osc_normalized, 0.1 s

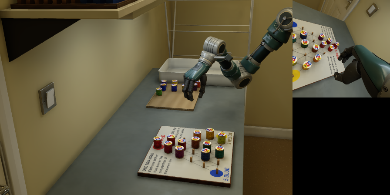R 522 -327 177, 5 -1 -100, 98 -17 6, 39, tips 15 20 124, 24 74 125, 6 74 125, -10 40 66, -21 40 59. Base. Camera 1589 512 708, -64 -68 -37, -72 69 -4

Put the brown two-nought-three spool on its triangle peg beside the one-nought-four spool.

[-0.068, -0.131, 0.022, 0.000, 0.001, -0.054, 0.20, 0.000, 0.000, 0.000, 0.000, 0.000, 0.000, 0.000, 0.000, 0.000, 0.000, 0.000, 0.000, 0.000, 0.000, 0.000, 0.000, 0.000, 0.000]
